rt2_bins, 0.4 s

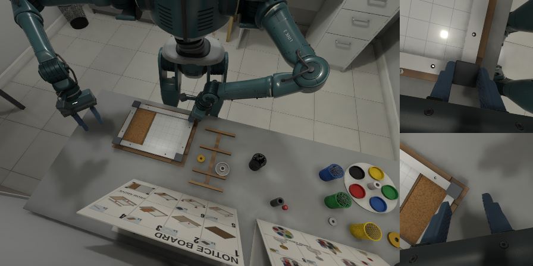R 417 -327 151, 34 24 -91, 57 -82 0, 46. L 283 30 49, -8 -36 -93, -98 18 1, 33. Base. Camera 732 98 775, -45 -3 -89, -9 100 1

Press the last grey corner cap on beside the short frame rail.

0 128 128 128 128 128 128 149 128 129 125 128 128 128 255 128 128 128
